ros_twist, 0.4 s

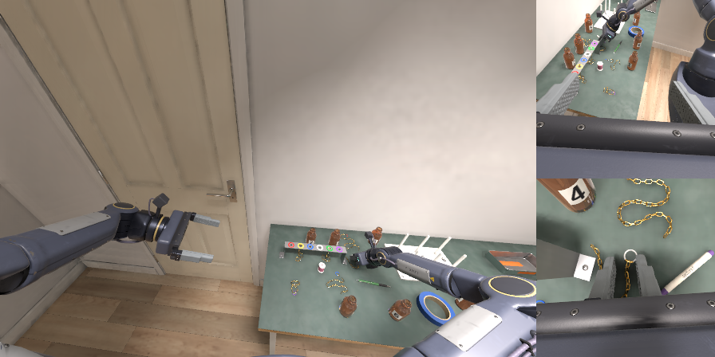R 521 -459 804, 52 9 -85, 17 -98 0, 24. L 379 128 1187, 0 -92 -40, -100 -3 7, 110. Base. Camera 60 -7 1608, 82 -5 -57, -6 -100 0

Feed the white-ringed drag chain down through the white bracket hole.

right_twist: {linear: {x: -0.002, y: 0.001, z: -0.014}, angular: {x: 0.00, y: 0.00, z: 0.00}}
right_gripper: {position: 0.000}
left_twist: {linear: {x: 0.000, y: 0.000, z: 0.000}, angular: {x: 0.00, y: 0.00, z: 0.00}}
left_gripper: {position: 0.110}
cmd_vel: {linear: {x: 0.000, y: 0.000}, angular: {z: 0.000}}
